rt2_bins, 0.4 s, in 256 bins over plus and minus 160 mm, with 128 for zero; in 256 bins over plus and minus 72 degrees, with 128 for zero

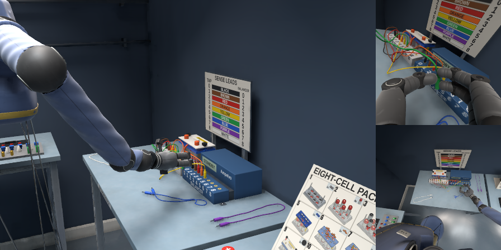R 675 -466 144, 80 50 -31, 59 -75 29, 1, tips 0 -14 159, 15 6 160, -15 12 160. Base. Camera 88 -1854 690, 39 88 -25, 91 -41 -2

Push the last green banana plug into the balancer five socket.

0 187 107 111 162 125 122 255 128 128 128 128 128 128 128 128 128 128 128 128
